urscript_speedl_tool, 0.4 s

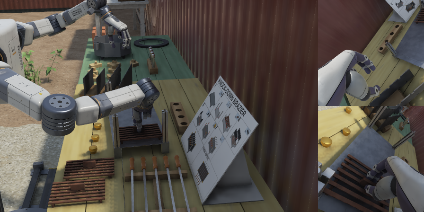R -88 653 1313, -2 100 4, -19 -4 98, 3, tips 14 38 124, 23 56 125, 6 56 125, -10 43 56, -22 42 51. L -194 439 1745, 0 100 0, -95 0 31, 37, tips 15 -21 125, 24 -73 126, 7 -73 125, -10 -40 66, -21 -40 59. Base. Camera 732, -1 39 92, 100 2 0

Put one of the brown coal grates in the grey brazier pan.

speedl(in_tool([-0.001, 0.000, 0.002, 0.00, 0.00, 0.00]), a=5) # right
rq_move(236) # right
set_thumb([-0.001, -0.057, 0.021]) # right
set_index([0.004, 0.033, 0.010]) # right
set_middle([0.001, 0.034, 0.014]) # right
set_ring([0.000, 0.000, 0.000]) # right
set_little([0.000, 0.000, 0.000]) # right
speedl(in_tool([0.000, 0.000, 0.000, 0.00, 0.00, 0.00]), a=5) # left
rq_move(157) # left
set_thumb([0.000, 0.000, 0.000]) # left
set_index([0.000, 0.000, 0.000]) # left
set_middle([0.000, 0.000, 0.000]) # left
set_ring([0.000, 0.000, 0.000]) # left
set_little([0.000, 0.000, 0.000]) # left
set_base([0.000, 0.000, 0.000])
